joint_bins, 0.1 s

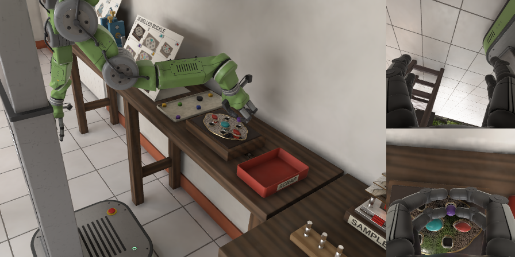R joints 16 -20 41 70 35 -74 83, 542 -274 871, 52 7 -85, 14 -99 0, 2, tips 18 -11 128, 18 7 127, -18 15 130, -18 -15 131. L joints 90 -3 17 24 134 44 -148, -6 439 592, -34 8 -94, 24 -96 -17, 126, tips 18 74 147, 18 -74 147, -18 -74 147, -18 74 147. Torso joints 829. Base. Camera -211 -1054 1478, 48 70 -53, 84 -55 3

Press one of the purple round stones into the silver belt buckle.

128 128 128 127 128 129 128 4 128 128 128 128 128 128 128 128 128 128 128 128 128 128 128 128 128 128 128 255 128 128 128 128 128 128 128 128 128 128 128 128 128 128 128 128
